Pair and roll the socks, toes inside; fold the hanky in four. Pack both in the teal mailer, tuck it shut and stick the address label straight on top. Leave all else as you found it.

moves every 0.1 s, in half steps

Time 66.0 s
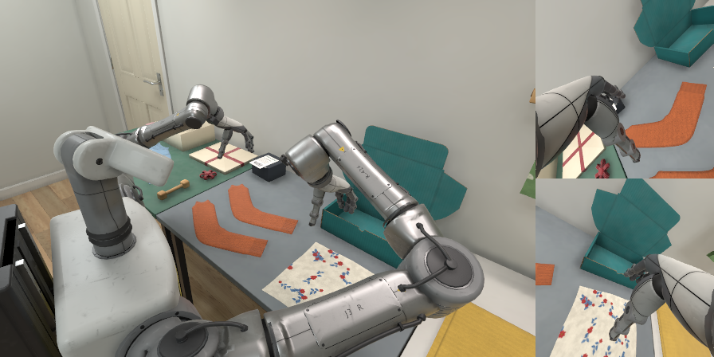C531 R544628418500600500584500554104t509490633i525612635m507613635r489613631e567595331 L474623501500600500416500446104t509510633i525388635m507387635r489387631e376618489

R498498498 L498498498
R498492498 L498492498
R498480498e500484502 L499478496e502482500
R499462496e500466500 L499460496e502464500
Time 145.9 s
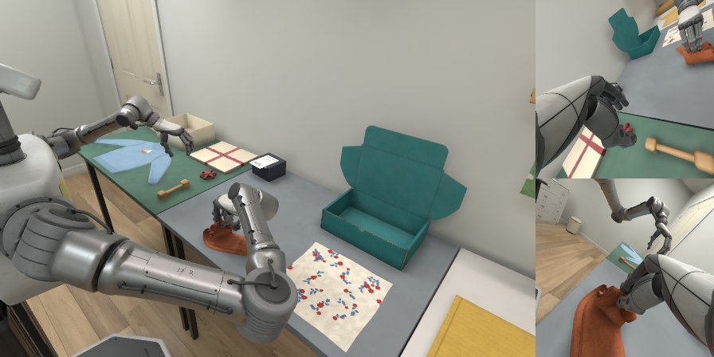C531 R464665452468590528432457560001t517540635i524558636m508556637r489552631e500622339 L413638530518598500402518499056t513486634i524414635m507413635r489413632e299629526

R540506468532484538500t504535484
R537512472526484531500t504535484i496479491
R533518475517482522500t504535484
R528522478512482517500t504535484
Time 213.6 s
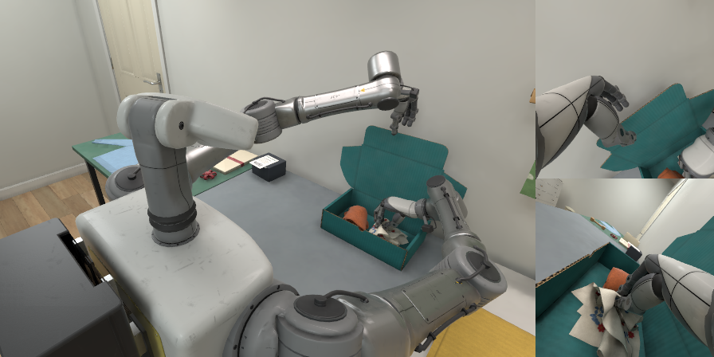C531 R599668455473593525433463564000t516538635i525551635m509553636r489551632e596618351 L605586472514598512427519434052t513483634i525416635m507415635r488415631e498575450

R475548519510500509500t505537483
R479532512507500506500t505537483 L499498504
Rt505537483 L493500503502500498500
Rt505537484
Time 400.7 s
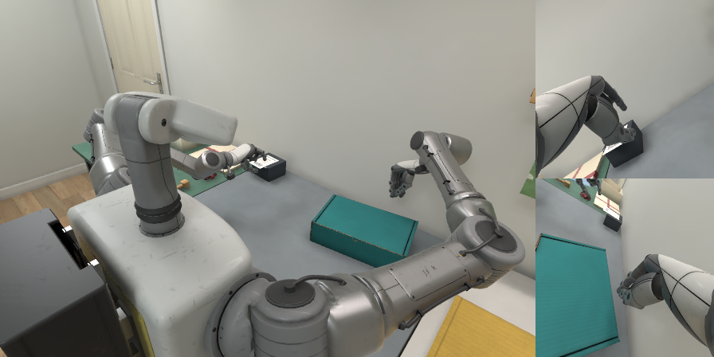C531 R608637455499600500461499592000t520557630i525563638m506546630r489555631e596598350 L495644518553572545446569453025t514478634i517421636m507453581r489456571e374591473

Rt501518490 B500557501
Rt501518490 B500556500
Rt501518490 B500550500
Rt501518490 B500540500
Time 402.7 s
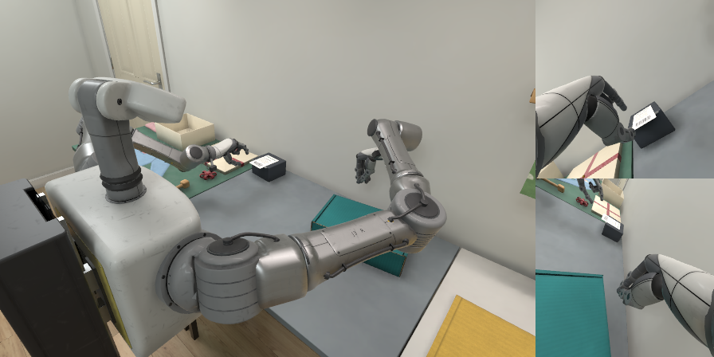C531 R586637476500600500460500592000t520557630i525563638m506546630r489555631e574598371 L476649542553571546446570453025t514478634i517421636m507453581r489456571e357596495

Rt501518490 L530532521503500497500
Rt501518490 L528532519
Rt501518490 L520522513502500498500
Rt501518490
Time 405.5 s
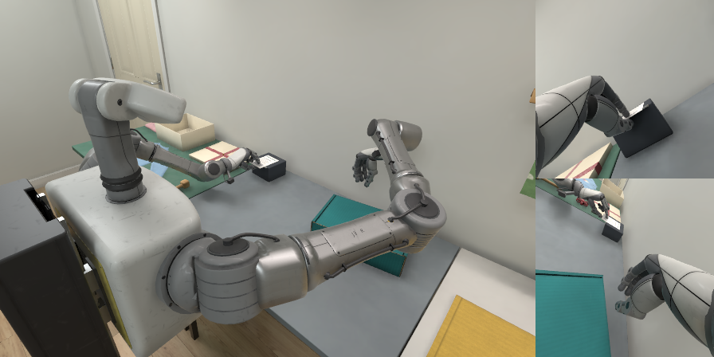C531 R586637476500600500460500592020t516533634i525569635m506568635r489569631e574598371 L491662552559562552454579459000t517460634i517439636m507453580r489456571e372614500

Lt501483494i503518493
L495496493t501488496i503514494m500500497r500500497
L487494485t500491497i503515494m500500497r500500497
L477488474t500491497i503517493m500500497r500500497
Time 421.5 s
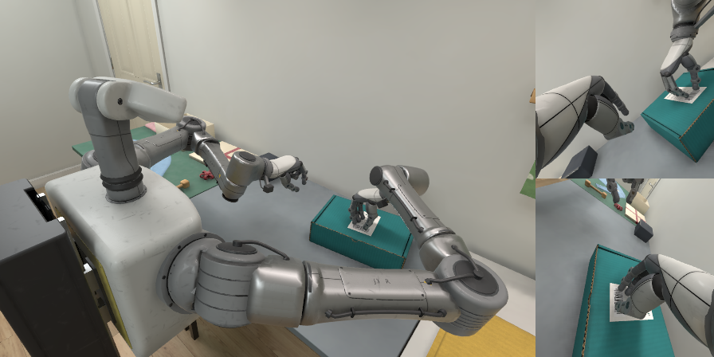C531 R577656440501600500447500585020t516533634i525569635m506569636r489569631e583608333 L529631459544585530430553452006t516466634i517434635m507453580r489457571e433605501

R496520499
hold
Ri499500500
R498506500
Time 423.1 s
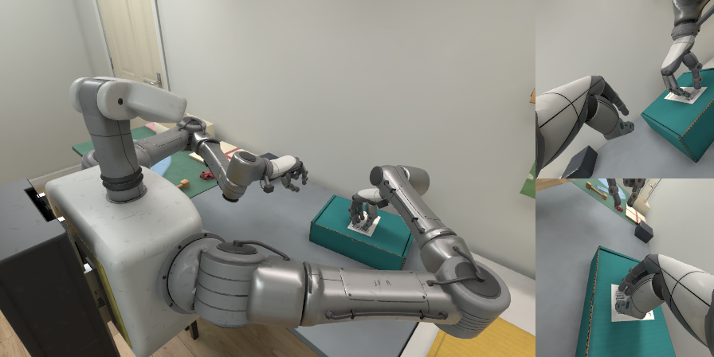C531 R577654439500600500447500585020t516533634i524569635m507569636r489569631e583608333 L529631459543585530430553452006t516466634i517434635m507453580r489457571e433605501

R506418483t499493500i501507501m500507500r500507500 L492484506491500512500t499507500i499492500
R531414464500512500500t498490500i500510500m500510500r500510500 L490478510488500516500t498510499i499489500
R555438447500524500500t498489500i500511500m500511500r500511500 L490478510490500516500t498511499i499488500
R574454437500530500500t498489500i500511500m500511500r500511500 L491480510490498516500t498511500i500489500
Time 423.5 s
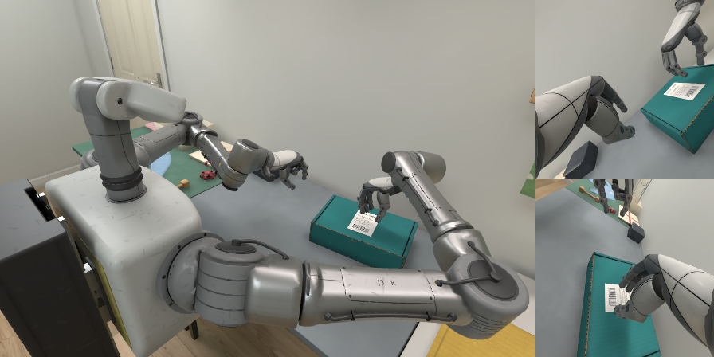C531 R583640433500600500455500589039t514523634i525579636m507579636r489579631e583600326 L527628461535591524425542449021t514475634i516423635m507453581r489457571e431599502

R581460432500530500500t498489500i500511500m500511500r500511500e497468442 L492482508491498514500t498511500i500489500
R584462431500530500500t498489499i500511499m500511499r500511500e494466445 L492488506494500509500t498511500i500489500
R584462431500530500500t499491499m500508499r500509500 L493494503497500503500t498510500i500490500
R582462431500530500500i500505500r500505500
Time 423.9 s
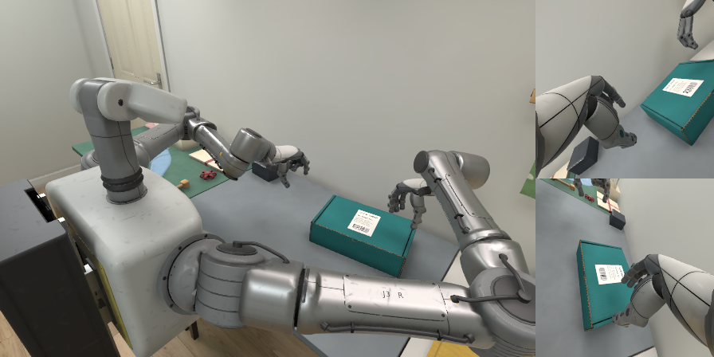C531 R598633420500600501472499596062t512512634i525591635m507590635r489591631e582593313 L526627462528594520423534446039t512487634i516411635m507453580r489457571e430595502

R576464435498528500500 L498496500
R549476458498518500500
hold
hold
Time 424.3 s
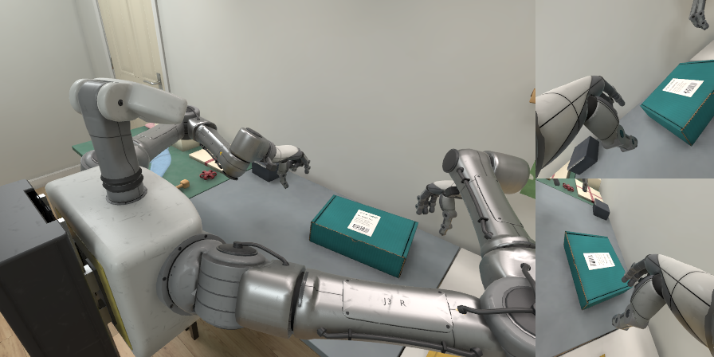C531 R612627410499600500488500599069t512508634i525594636m507593635r489594631e580590307 L526626462528594520423534446046t512492634i516407635m507453580r489457571e430595502

hold
hold
hold
hold
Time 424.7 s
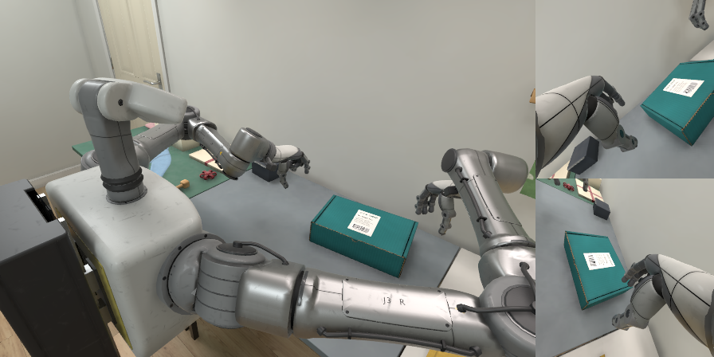C531 R611627410500600500488500599069t512508634i525594636m507593635r489594631e580590307 L526626462528594520423534446046t512492634i516407635m507453580r489457571e430595502

hold
hold
hold
hold
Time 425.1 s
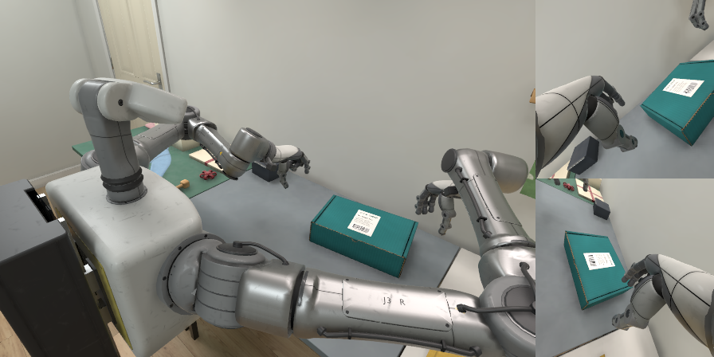C531 R611627410500600500488500599069t512508634i525594636m507593635r489594631e580590307 L526626462528594520423534446046t512492634i516407635m507453580r489457571e430595502

hold
hold
hold
hold
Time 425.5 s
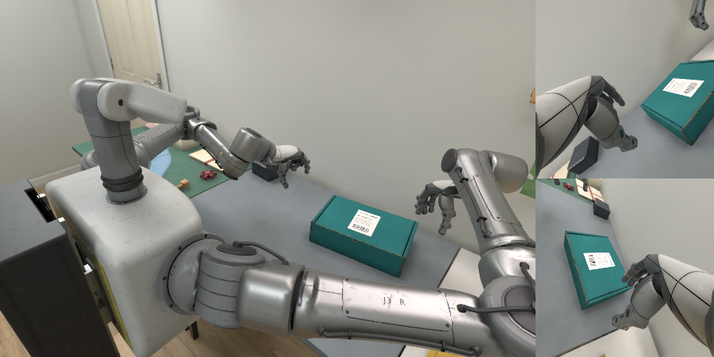C531 R611627410500600500488500599069t512508634i525594636m507593635r489594631e580590307 L526626462528594520423534446046t512492634i516407635m507453580r489457571e430595502

done
